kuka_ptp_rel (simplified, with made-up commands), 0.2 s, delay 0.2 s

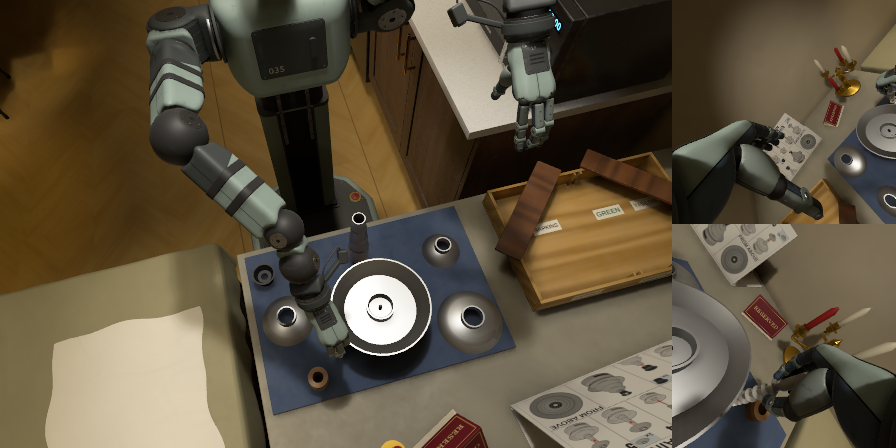R joints 103 5 46 67 32 2 -34, 649 -41 183, 0 0 -100, 97 26 0, 21, tips 13 20 104, 17 54 106, 4 55 105, -11 54 103. L joints 167 -15 -41 94 -51 -36 15, 499 273 561, 0 0 -100, -100 0 0, 81, tips 13 10 103, 18 -89 104, 3 -89 105, -11 -90 102. Torso joints 820. Base. Camera 900 -66 1113, -47 8 -88, 23 97 -4

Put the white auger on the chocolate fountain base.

R: GRIP(15.8)
R: SET_thumb({thumb_x -0.1, thumb_y -4.0, thumb_z 0.1})
R: SET_index({index_x 0.1, index_y 3.2, index_z -0.7})
R: SET_middle({middle_x 0.0, middle_y -3.1, middle_z 0.1})
R: SET_ring({ring_x 0.0, ring_y -3.3, ring_z 0.6})
